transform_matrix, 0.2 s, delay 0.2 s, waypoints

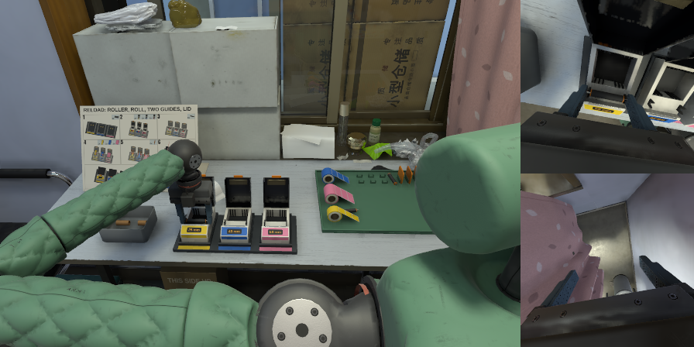R 755 -518 278, 0 0 -100, 0 -100 0, 110. L 530 523 67, 0 0 -100, 0 -100 0, 69. Base. Camera -219 263 726, 83 8 -56, 6 -100 -4
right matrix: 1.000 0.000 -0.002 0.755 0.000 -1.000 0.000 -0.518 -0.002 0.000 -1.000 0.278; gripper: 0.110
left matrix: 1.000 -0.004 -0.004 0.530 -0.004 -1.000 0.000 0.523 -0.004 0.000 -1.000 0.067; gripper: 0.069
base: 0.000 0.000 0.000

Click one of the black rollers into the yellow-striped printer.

right matrix: 1.000 0.000 -0.001 0.756 0.000 -1.000 0.001 -0.518 -0.001 -0.001 -1.000 0.277
left matrix: 1.000 -0.004 -0.010 0.530 -0.004 -1.000 -0.004 0.523 -0.010 0.004 -1.000 0.064; gripper: 0.059
